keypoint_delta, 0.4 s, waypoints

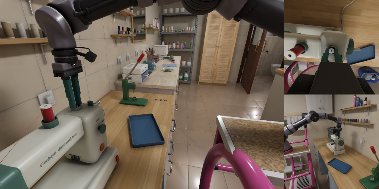R -227 204 439, 0 100 0, 26 0 97, 18. Camera 499, -1 37 93, 100 2 0

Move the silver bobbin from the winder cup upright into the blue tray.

R500485501501501505498501494
